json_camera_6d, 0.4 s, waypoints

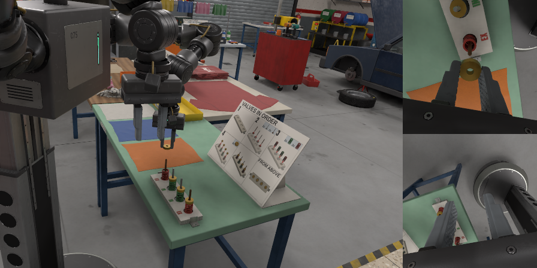R -108 -2 671, -11 91 41, -93 6 -37, 36. L -126 39 1183, -11 91 41, -99 -11 -2, 25. Base. Camera 697, 11 -91 -41
{"right": {"position": [-0.108, -0.002, 0.671], "rotation": [0.356, 0.420, -0.835, -0.928, 0.057, -0.367], "gripper": 0.036}, "left": {"position": [-0.126, 0.039, 1.183], "rotation": [-0.029, 0.406, -0.913, -0.994, -0.108, -0.016], "gripper": 0.025}, "base": [0.000, 0.000, 0.000]}

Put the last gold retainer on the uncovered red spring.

{"right": {"position": [-0.107, -0.002, 0.672], "rotation": [0.365, 0.419, -0.831, -0.925, 0.060, -0.375], "gripper": 0.036}, "left": {"position": [-0.126, 0.045, 1.187], "rotation": [-0.028, 0.408, -0.913, -0.994, -0.107, -0.018], "gripper": 0.000}, "base": [0.000, 0.000, 0.000]}
